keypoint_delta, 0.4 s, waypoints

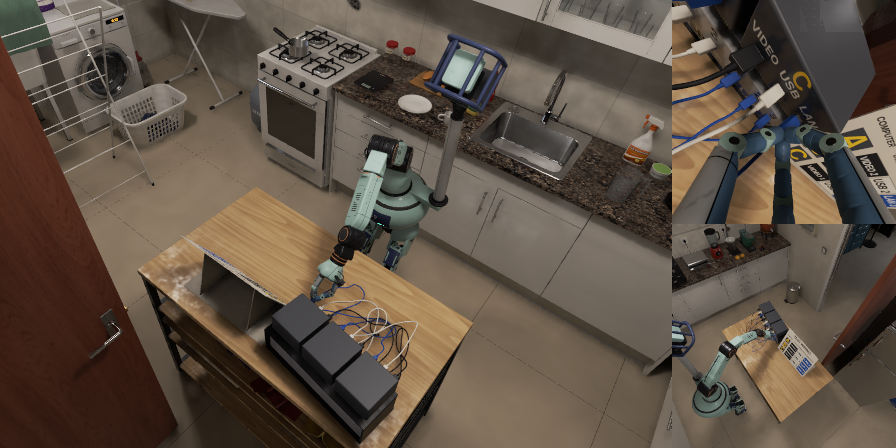R 14 1412 990, -46 75 -47, -88 -31 37, 1, tips 0 -9 145, 7 4 144, -9 3 145. Base. Camera 1574, 4 72 69, 100 -6 0

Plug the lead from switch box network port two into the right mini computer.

R492503492504502499496499502t500500501i502501501m501501500 B500500500
